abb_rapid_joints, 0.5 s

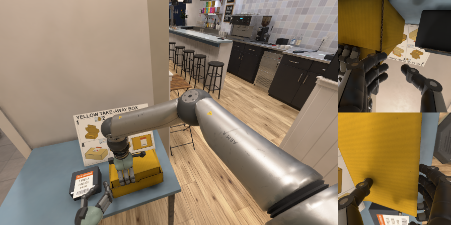R joints 96 1 -118 72 -63 7 -15, 599 8 111, 13 0 -99, -99 3 -13, 87, tips 0 -53 145, 23 53 147, 0 52 147, -23 52 147. L joints 30 47 -94 106 58 -14 -48, 552 123 116, 93 -35 -6, 35 94 -3, 24, tips 0 22 145, 23 -23 148, 0 -20 146, -23 -20 146. Torso joints 787. Base. Camera 135 -31 734, 78 -29 -56, -35 -94 0
T_ROB_R: MoveAbsJ [96.4,1.1,-118.2,72.4,-62.6,7.3,-14.6], vmax, fine, tool0;
T_ROB_R: g_MoveTo 87.2;
T_ROB_R: Set_thumb [0.0,-53.3,145.4];
T_ROB_R: Set_index [23.0,52.5,146.5];
T_ROB_R: Set_middle [0.0,51.6,146.8];
T_ROB_R: Set_ring [-23.0,51.6,147.0];
T_ROB_L: MoveAbsJ [29.8,46.7,-93.9,106.0,58.2,-14.4,-48.1], vmax, fine, tool0;
T_ROB_L: g_MoveTo 23.9;
T_ROB_L: Set_thumb [0.0,21.6,144.8];
T_ROB_L: Set_index [23.0,-23.4,148.0];
T_ROB_L: Set_middle [0.0,-20.0,146.3];
T_ROB_L: Set_ring [-23.0,-20.1,146.2];
Set_torso [787.2];
Set_base [0.0,0.0,0.0];

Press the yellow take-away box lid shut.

T_ROB_R: MoveAbsJ [94.5,0.1,-118.8,69.7,-62.7,9.5,-16.1], vmax, fine, tool0;
T_ROB_R: g_MoveTo 94.2;
T_ROB_R: Set_thumb [0.0,-57.3,145.4];
T_ROB_R: Set_index [23.0,54.9,146.2];
T_ROB_R: Set_middle [0.0,54.9,146.7];
T_ROB_R: Set_ring [-23.0,54.6,147.0];
T_ROB_L: MoveAbsJ [32.9,54.6,-95.4,115.0,52.4,-20.8,-60.2], vmax, fine, tool0;
T_ROB_L: g_MoveTo 26.8;
T_ROB_L: Set_thumb [0.0,23.7,144.8];
T_ROB_L: Set_index [23.0,-21.6,146.1];
T_ROB_L: Set_middle [0.0,-21.2,146.4];
T_ROB_L: Set_ring [-23.0,-21.1,146.2];
Set_base [0.0,-0.1,0.0];
